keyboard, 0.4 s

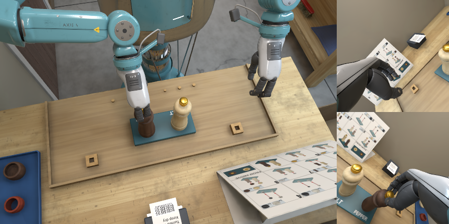R -48 615 286, 0 100 1, 18 1 -98, 17, tips 15 30 124, 24 61 125, 6 62 125. L 249 571 342, 0 100 0, -13 0 99, 31, tips 15 -24 124, 24 -70 125, 7 -70 125. Base. Camera 819, 3 91 41, 100 -4 0

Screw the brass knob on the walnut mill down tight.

R> d1 e46 x15
